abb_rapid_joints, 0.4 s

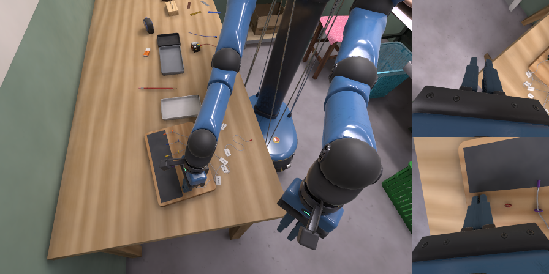R joints -15 66 30 -10 -82 -125, 789 -73 31, 29 -11 -95, -63 -77 -10, 3. L joints 0 85 27 0 -95 165, 816 216 232, 28 0 -96, -24 -97 -7, 14. Torso joints 476. Camera 976 99 739, -47 -25 -85, -48 88 0
T_ROB_R: MoveAbsJ [-14.5,66.2,30.0,-10.4,-81.6,-124.9], vmax, fine, tool0;
T_ROB_R: g_MoveTo 2.6;
T_ROB_L: MoveAbsJ [0.1,84.6,27.2,0.2,-95.4,165.3], vmax, fine, tool0;
T_ROB_L: g_MoveTo 14.4;
Set_torso [475.6];

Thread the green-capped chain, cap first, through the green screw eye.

T_ROB_R: MoveAbsJ [-14.7,64.6,32.1,-15.9,-78.5,-123.6], vmax, fine, tool0;
T_ROB_R: g_MoveTo 0.1;
T_ROB_L: MoveAbsJ [0.1,84.7,27.0,0.2,-95.3,165.3], vmax, fine, tool0;
